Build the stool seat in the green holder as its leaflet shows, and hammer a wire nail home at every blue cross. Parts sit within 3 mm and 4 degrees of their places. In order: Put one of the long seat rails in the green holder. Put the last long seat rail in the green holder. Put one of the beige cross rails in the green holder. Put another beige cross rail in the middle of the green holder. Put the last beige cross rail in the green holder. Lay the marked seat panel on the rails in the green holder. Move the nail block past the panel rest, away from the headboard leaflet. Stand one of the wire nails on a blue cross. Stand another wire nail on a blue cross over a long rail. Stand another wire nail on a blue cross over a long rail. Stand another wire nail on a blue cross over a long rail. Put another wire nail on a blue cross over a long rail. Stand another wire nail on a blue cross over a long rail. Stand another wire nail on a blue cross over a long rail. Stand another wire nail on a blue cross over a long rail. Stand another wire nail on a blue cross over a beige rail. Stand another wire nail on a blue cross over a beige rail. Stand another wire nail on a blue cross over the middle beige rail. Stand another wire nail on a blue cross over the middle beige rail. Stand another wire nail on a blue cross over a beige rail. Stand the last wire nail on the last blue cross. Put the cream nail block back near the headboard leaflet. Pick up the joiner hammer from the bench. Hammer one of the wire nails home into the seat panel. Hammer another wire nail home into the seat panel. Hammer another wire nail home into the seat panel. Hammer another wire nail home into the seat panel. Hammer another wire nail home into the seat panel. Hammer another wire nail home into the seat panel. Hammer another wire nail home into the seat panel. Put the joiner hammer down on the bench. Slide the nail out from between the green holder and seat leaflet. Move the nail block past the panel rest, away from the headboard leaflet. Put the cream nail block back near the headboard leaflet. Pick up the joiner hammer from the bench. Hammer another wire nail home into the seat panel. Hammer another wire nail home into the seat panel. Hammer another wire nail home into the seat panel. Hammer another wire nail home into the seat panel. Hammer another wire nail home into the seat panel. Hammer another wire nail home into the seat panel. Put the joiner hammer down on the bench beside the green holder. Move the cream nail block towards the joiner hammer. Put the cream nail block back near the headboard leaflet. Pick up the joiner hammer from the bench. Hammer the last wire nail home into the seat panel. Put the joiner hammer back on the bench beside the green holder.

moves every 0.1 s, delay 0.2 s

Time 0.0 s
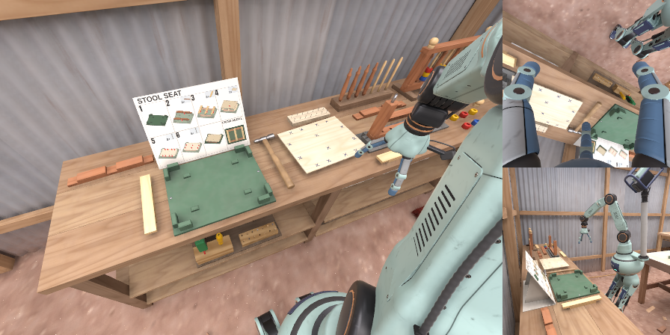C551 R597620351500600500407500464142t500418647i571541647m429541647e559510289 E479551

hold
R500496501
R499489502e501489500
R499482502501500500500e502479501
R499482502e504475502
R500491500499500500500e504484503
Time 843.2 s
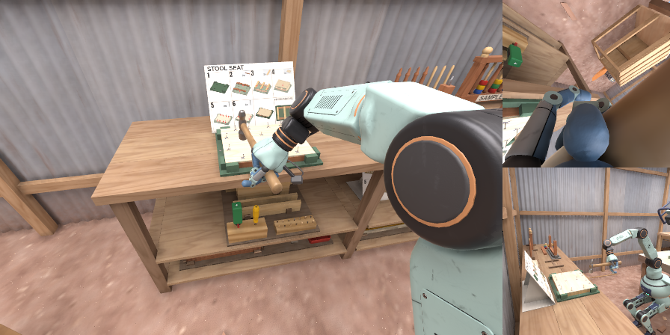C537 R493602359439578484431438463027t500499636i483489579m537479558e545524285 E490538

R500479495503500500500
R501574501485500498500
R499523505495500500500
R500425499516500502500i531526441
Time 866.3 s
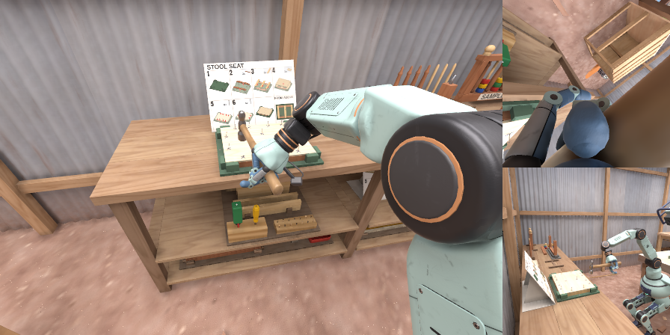C538 R492592358433572483437433460027t500499636i484489578m539477559e545525287 E490538

R500448502511500501500
R499452498
R500498501499499500500
R500523503495500500500
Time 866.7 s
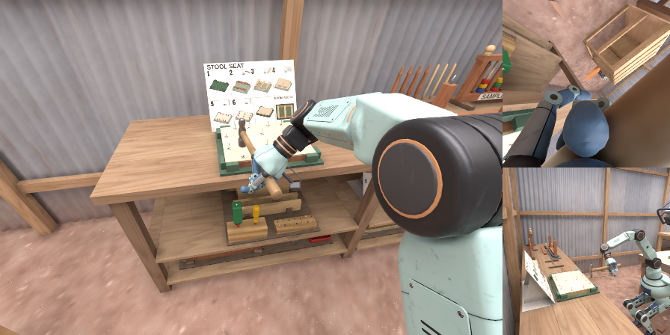C538 R492596358434573482437433462027t500499636i484489578m539477559e545527289 E490538

R501521501496500499500
R501513499498500499500
R501508500500500500500
R501505500
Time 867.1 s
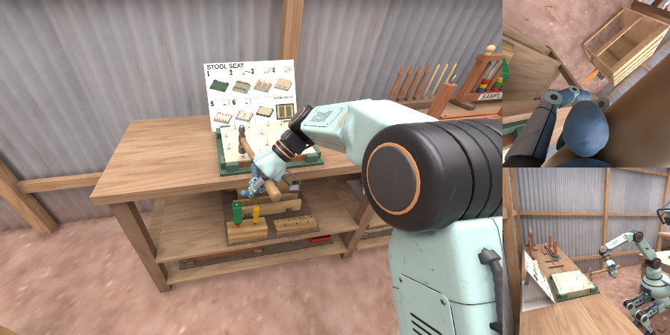C538 R492605358435571475436430467027t500499636i484489578m539477559e545530292 E490538

R500503500502500500500
R500501500
hold
hold
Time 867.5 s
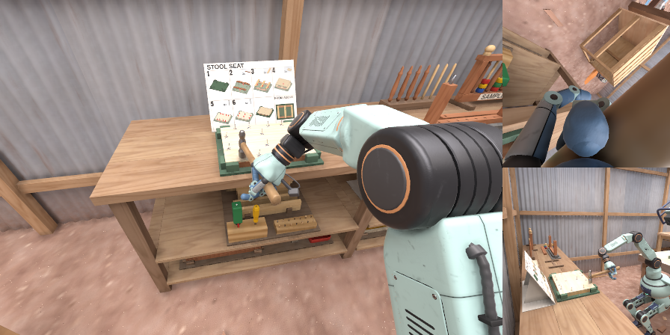C538 R492607358434571474436429469027t500499636i484489578m539477559e544532294 E490538

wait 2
R500456497510500501500
R499431495515500502500m441528461
R501504496501500500500
R501585501484500498500
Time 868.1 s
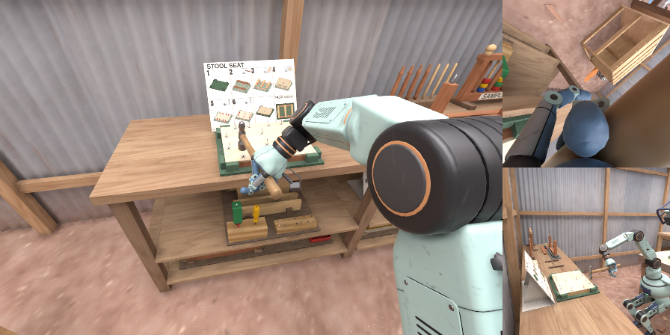C538 R492595357433572479437431464027t500499636i484489578m539477559e545529290 E490538

R499523504496500500500
R500429498516500501500
R500483496500499499500
R501573500483500498500
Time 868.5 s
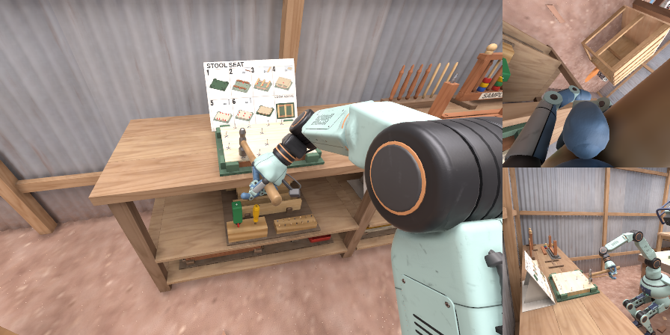C538 R492600357433571479437431464027t500499636i485489578m539478558e545529290 E490538

R499523505495500500500
R500427501516500502500
R501481500500501500500
R502571501483501498500
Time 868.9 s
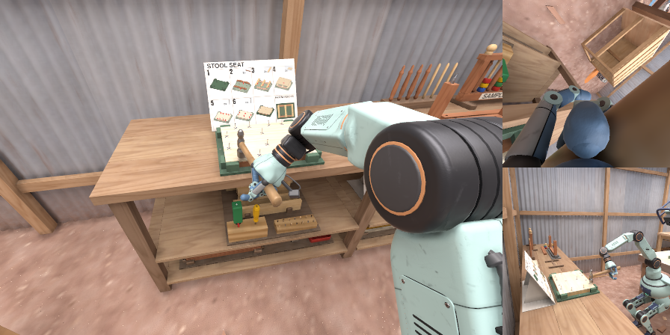C538 R492607356434572476437431465027t500499636i485489579m539478558e545529290 E490538

R499521504495500500500m441529461
R500428500516500501500
R501481498500501500500
R501569500484501498500
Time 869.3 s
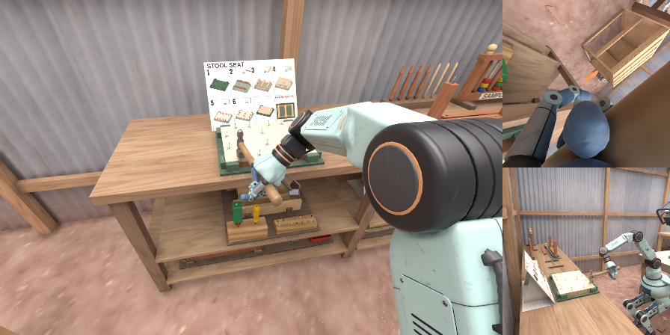C538 R492601357434572478438431463027t500499636i485489579m539478559e545530291 E490538

R499521504495501500500
R500427500516501502500
R502482499501501500500i530524441
R502572501484501498500
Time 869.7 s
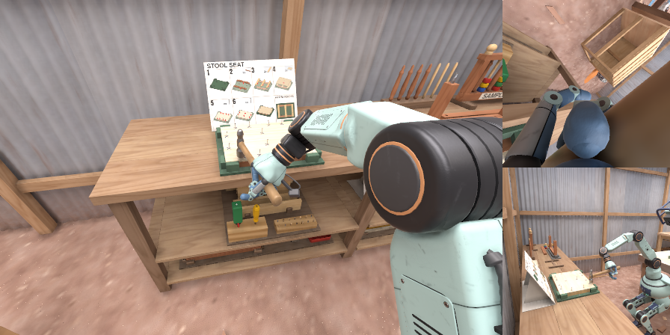C538 R492601357434572478437431463027t500499636i485489579m539478558e545530291 E490538

R499522504495500500500
R499427500515500502500
R501481499500501500500
R502571500484501498500m442530461
